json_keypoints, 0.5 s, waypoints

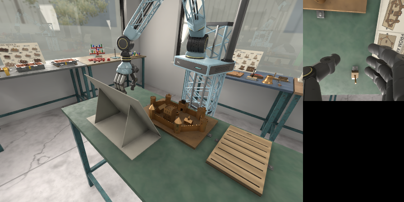R 646 -6 127, 4 5 -100, 96 28 5, 58, tips 0 -42 176, 30 40 178, 0 40 178, -30 39 178. Base. Camera 948 794 483, -46 -75 -47, -86 51 3
{"arm": {"points": [641.7, -12.0, 246.4, 608.9, -16.6, 124.5, 684.0, 5.4, 128.7], "thumb": [0.0, -42.1, 175.8], "index": [30.3, 39.8, 178.5], "middle": [0.0, 39.5, 178.5], "ring": [-30.3, 39.1, 178.2]}, "base": [0.0, 0.0, 0.000]}

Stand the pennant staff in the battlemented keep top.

{"arm": {"points": [698.1, -144.5, 222.9, 666.2, -146.7, 100.7, 741.7, -124.9, 105.9], "thumb": [0.0, -42.3, 175.8], "index": [30.3, 40.1, 178.5], "middle": [0.0, 39.8, 178.5], "ring": [-30.3, 39.3, 178.1]}, "base": [0.1, 0.0, 0.000]}
